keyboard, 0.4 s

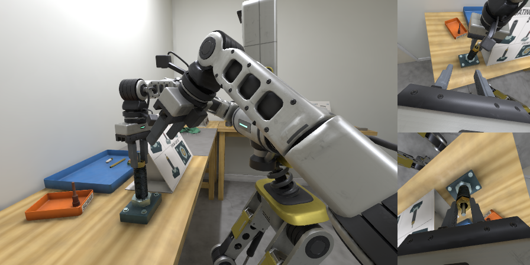R -179 199 530, 0 100 0, -49 0 -87, 28. L -81 92 407, -57 73 37, 55 0 83, 50. Base. Camera 364, 0 20 98, 100 0 0

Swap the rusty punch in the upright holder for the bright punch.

R> e31 x28
